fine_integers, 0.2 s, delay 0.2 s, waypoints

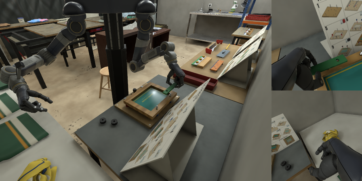R 511 -302 141, 0 82 -57, 100 0 0, 25, tips 15 19 124, 15 74 125, 7 44 74, -10 40 66, -22 39 60. L 371 336 104, 26 -26 -93, -71 -71 0, 10, tips 18 -29 107, 18 -63 109, 6 -45 63, -10 -43 56, -22 -41 51. Base. Camera 1029 70 561, -82 6 -58, 8 100 -1
51127,-30184,14065,-16422,-16436,-8581,2486,1509,1930,12426,1543,7446,12514,653,4385,7381,-1023,4005,6569,-2159,3902,5991,37071,33600,10446,27266,-11343,5225,1008,1773,-2889,10686,1824,-6333,10855,640,-4461,6257,-1035,-4310,5620,-2187,-4132,5099,0,0,0

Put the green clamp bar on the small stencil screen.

51124,-30194,14055,-16418,-16432,-8585,2372,1519,1931,12427,1549,7415,12510,654,4398,7364,-1030,4096,6514,-2131,3905,5993,43304,27343,9683,27150,-11309,5350,0,1826,-3534,10375,1906,-5496,10441,642,-4464,6249,-1010,-4299,5603,-2115,-4036,5172,-26,-6,0
